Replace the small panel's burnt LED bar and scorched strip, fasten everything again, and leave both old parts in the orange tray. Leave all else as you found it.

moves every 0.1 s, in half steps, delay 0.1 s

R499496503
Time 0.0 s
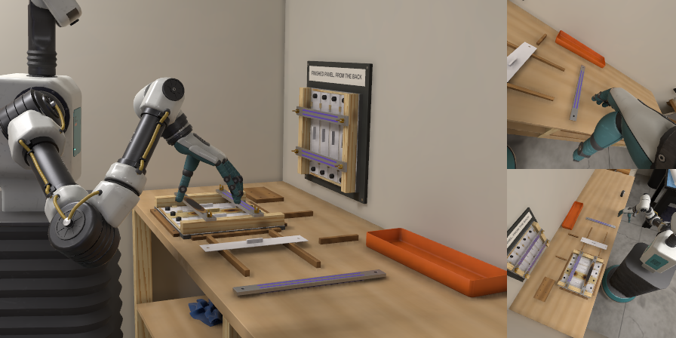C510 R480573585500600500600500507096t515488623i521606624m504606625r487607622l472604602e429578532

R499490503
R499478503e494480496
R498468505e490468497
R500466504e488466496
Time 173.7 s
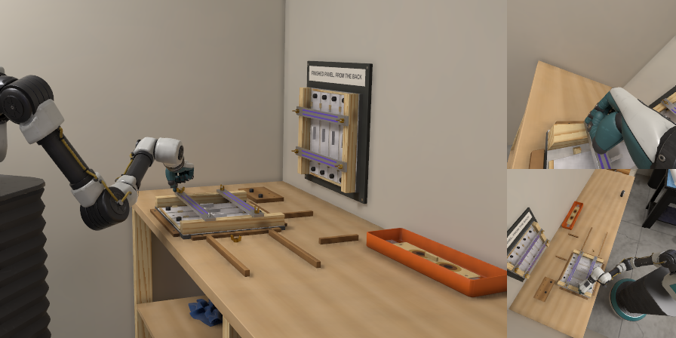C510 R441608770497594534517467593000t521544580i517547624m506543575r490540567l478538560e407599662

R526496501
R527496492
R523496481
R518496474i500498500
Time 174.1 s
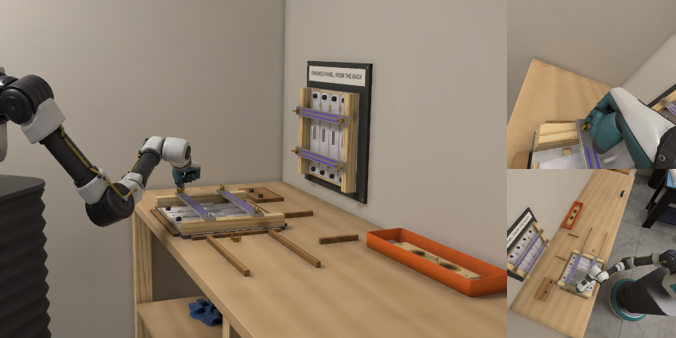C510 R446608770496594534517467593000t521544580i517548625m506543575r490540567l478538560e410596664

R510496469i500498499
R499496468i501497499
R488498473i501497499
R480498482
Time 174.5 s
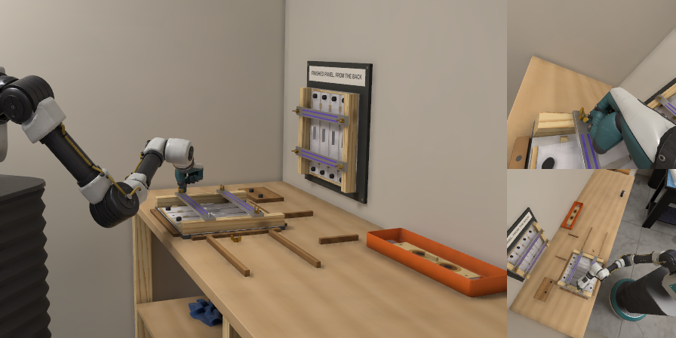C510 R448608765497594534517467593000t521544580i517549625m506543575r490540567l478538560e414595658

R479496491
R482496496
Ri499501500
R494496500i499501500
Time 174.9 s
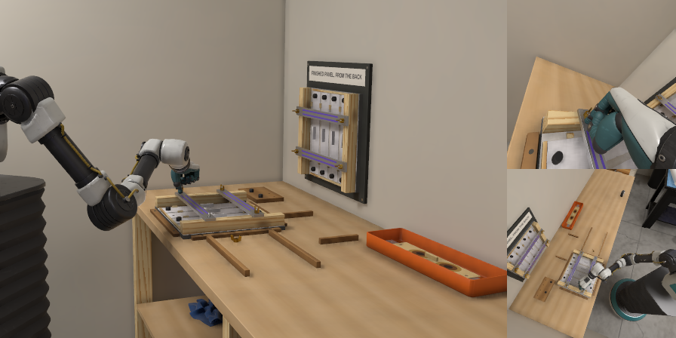C510 R445608763497594534517467593000t521544580i518546624m506543575r490540567l478538560e413596655

hold
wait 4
R491496499i499503501
R485496501
R478498510i499503501
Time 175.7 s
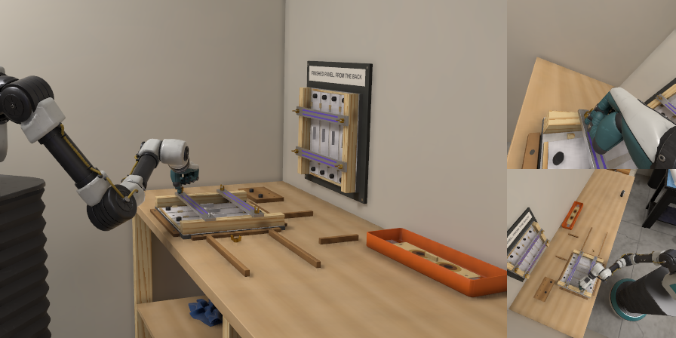C510 R445608763497594534517467593000t521543580i518545624m506543575r490540567l478538560e413596655

R474498521i499504501
R478498527
R490496530
R505496526
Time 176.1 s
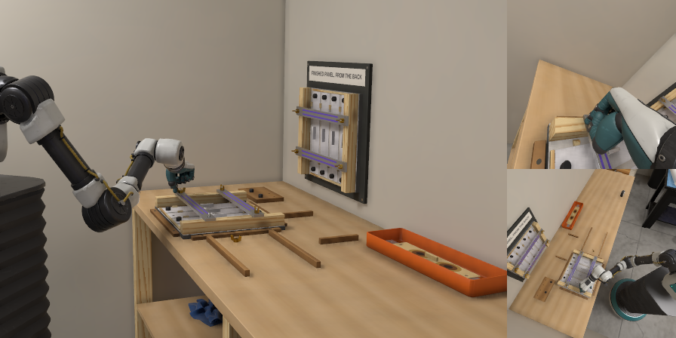C510 R441608766497594534517467593000t521543580i518545623m506543575r490540567l478538560e409598659

R512496521i498508502
R515496511
R515498505i498509503
Ri499506502
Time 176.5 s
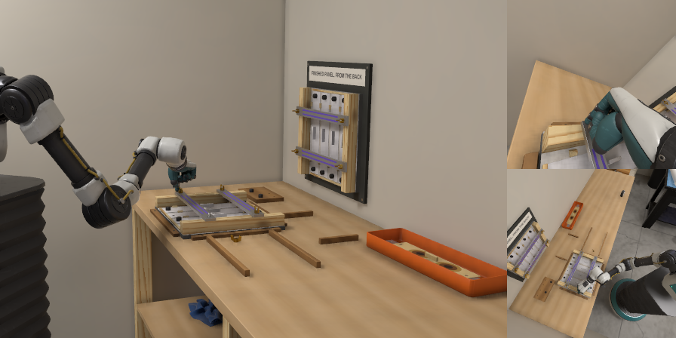C510 R443608771496594534516467593000t521543580i518545624m506543575r490540567l478538560e408598664

Ri499506502
R499496498
hold
hold
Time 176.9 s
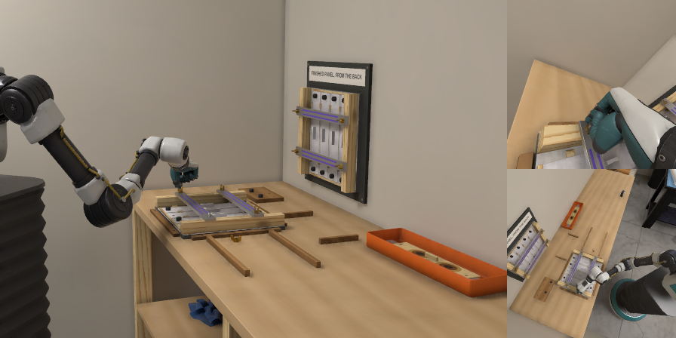C510 R444608771497594534517467593000t521544580i517550625m506543575r490540567l478538560e409597664

Ri499502500
Ri499501500
hold
hold
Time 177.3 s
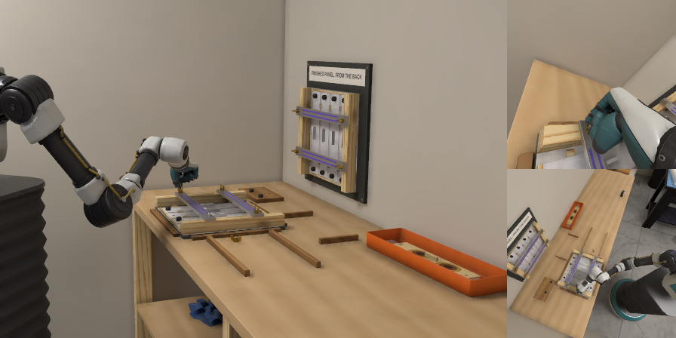C510 R444608771497594534517467593000t521544580i517550625m506543575r490540567l478538560e409597664

R507496497i499500500
R516496496i500499500
R524496489
R522496479i499501500
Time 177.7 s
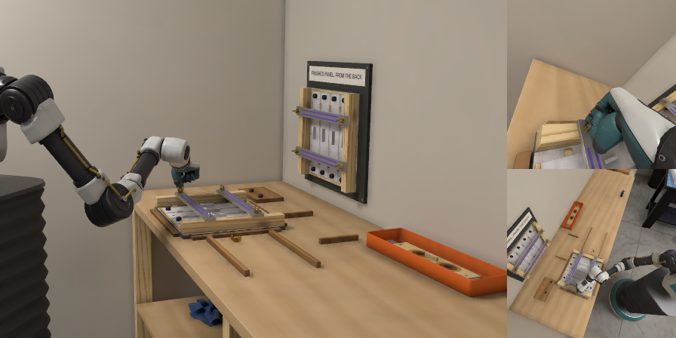C510 R445608771497594534517467593000t521544580i517550625m506543575r490540567l478538560e410597664

R515498471i500499500
R504496466i500498499
R491496471i500497499
R483496478i500498499
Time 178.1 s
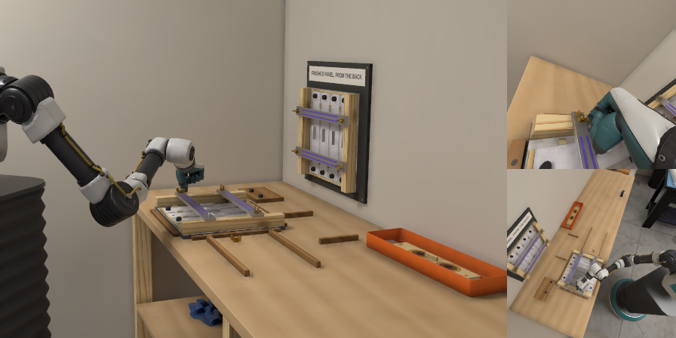C510 R449608766497594534517467593000t521544580i517552626m506543575r490540567l478538560e414595658

R481496488i501493498
R481496494
Ri501491497
Ri501494498
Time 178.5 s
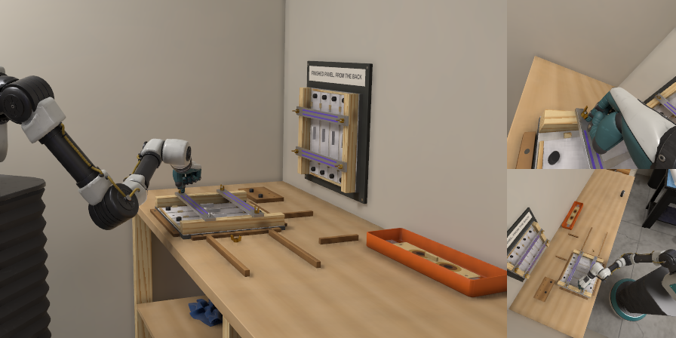C510 R446608763497594534517467593000t521544580i517550625m506543575r490540567l478538560e414595655

hold
hold
R487496500i500499500
R477496502i500501500
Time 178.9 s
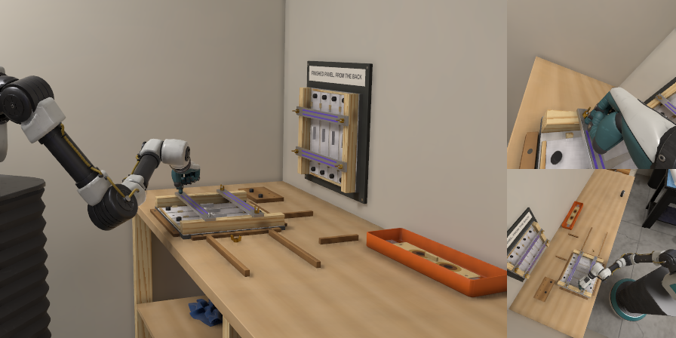C510 R446608763497594534517467593000t521544580i518546624m506543575r490540567l478538560e414596655

R469496509
R470496518i500501500
R478496527i500501500
R492498531
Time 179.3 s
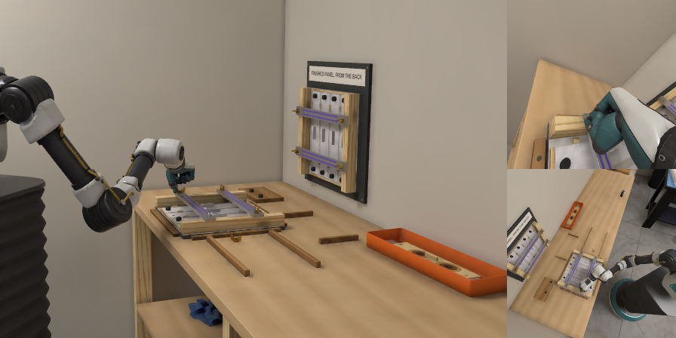C510 R441608765497594534517467593000t521543581i518543623m506543575r490540567l478538560e410598657

R504498528i499503501
R511498519
R515498511i499504502
R515498505i499505502
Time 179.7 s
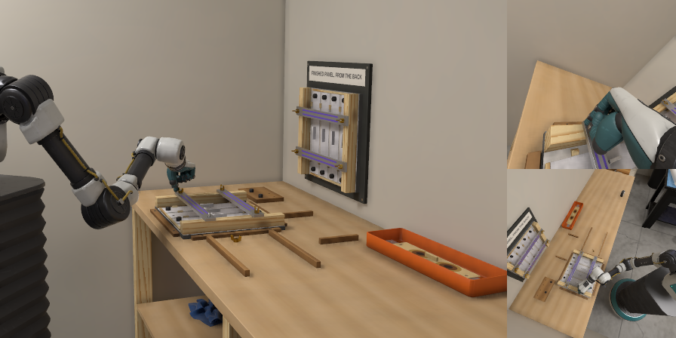C510 R442608770497594534516467593000t521543581i518543623m506543575r490540567l478538560e408598663

R511498500i499506502
Ri498508503
Ri498508503
hold
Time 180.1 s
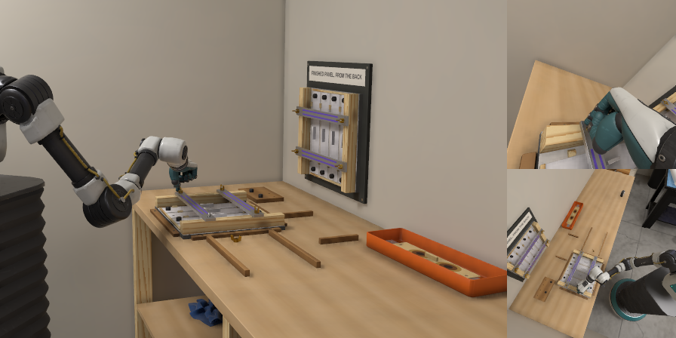C510 R443608771496594534516467593000t521543580i518544623m506543575r490540567l478538560e409597664

Ri498510503
Ri498511503
hold
R501496502i498511503
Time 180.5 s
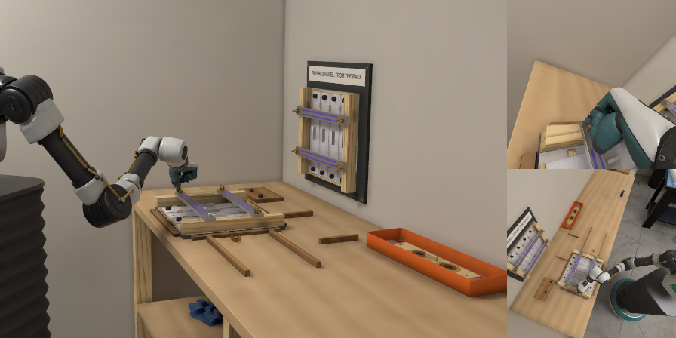C510 R443608770496594534516467593000t521544580i518545623m506543575r490540567l478538560e409597664

R497492503i497513504
R500484504i497514504
R506472504i498508502
R515466501i499506501
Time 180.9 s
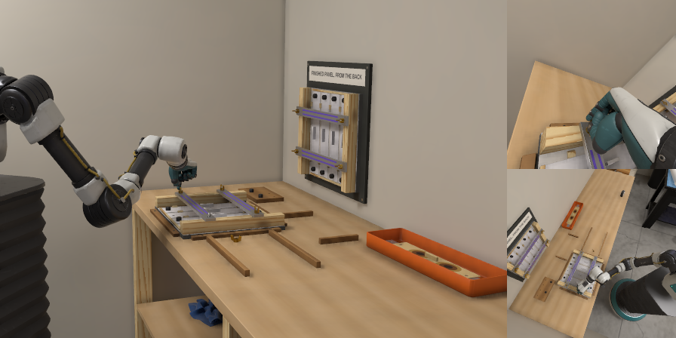C510 R443607771497594534517467593000t521544580i516557627m506543575r490540567l478538560e408597665

R522470496i500496499
R521478494i501494499
hold
Ri501496499
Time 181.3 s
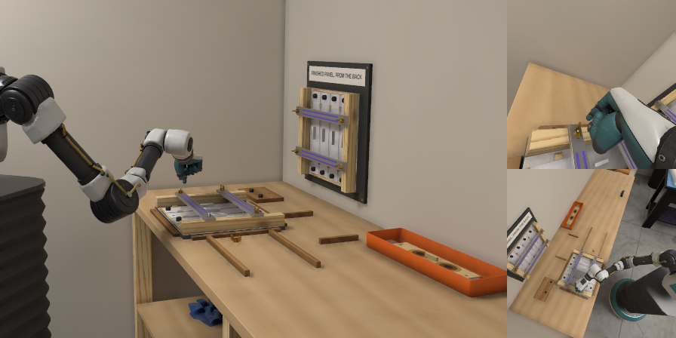C510 R447602771497594534517467593000t521544580i516554626m506543575r490540567l478538560e413594665

Ri501495499
hold
R497496499
hold
